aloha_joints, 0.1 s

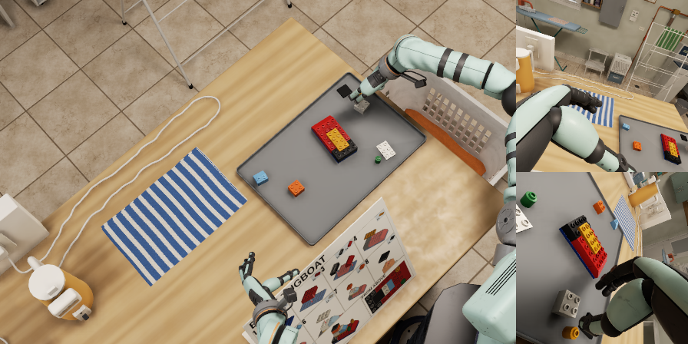R joints 35 94 -33 74 144 -64 -58, 508 -550 77, 21 -17 -96, 64 77 0, 40, tips 13 13 105, 18 66 106, 3 66 106. L joints 97 62 -51 95 119 -66 99, 547 43 362, -15 -84 -53, -98 6 19, 81, tips 13 10 103, 18 -89 104, 3 -90 105. Torso joints 223. Base. Camera 355 363 1701, 20 -35 -92, -94 -34 -8
[1.690, 1.086, -0.886, 1.654, 2.082, -1.156, 1.735, 1.00, 0.013, 0.010, 0.103, 0.018, -0.089, 0.104, 0.003, -0.090, 0.105, 0.609, 1.635, -0.571, 1.288, 2.513, -1.121, -1.005, 0.50, 0.013, 0.013, 0.105, 0.018, 0.066, 0.106, 0.003, 0.066, 0.106, 0.223, 0.000, 0.000, 0.000]

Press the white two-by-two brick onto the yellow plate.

[1.690, 1.086, -0.887, 1.653, 2.082, -1.156, 1.735, 1.00, 0.013, 0.010, 0.103, 0.018, -0.089, 0.104, 0.003, -0.089, 0.105, 0.517, 1.620, -0.484, 1.285, 2.575, -1.129, -1.274, 0.50, 0.013, 0.013, 0.105, 0.018, 0.066, 0.106, 0.004, 0.066, 0.106, 0.223, 0.000, 0.000, 0.000]
